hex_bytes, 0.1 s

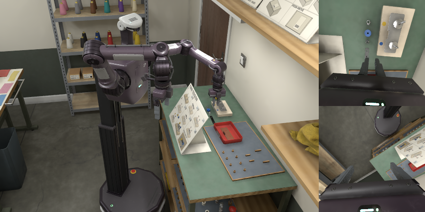R 6 741 1104, 0 100 0, 36 0 93, 110. L 388 1127 1741, 0 100 0, 99 0 12, 18. Base. Camera 1238, -1 55 84, 100 1 0

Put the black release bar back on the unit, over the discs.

7FF7FA8018008008000007997C08D4800800800D60800800800
